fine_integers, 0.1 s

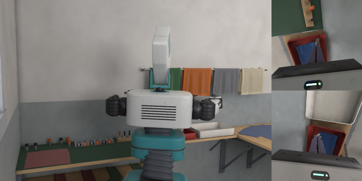R 737 -191 93, 43 22 -88, -78 -40 -48, 3. L 635 7 93, 42 22 -88, 78 40 48, 3. Base. Camera -1260 -23 609, 99 11 -13, 12 -99 2
73720,-19092,9332,-22990,14004,-3611,296,63481,742,9277,14671,24112,6147,251,0,0,0

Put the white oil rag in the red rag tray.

72583,-19582,8066,-23481,14299,-3234,408,62255,204,8010,14906,24501,5450,0,0,3,0
